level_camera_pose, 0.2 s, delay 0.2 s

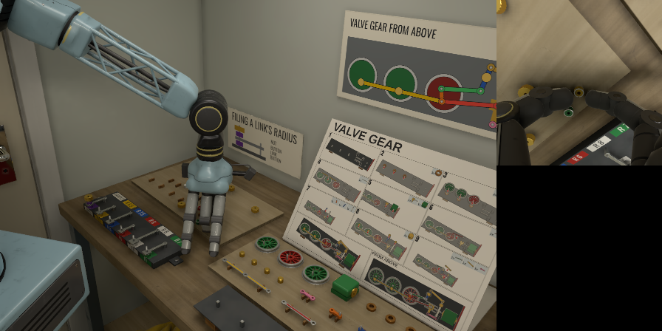R -80 590 898, 0 100 0, -13 -1 -99, 14, tips 0 -19 158, 30 124 157, 0 17 160, -30 124 157. Base. Camera 612, 1 44 90, 100 -1 0
R480648475500600500487499401014t500500500i500500500m500500500r500500500 B500500500

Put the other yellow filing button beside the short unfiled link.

R480649474500600500487499401012t500502500m500499500
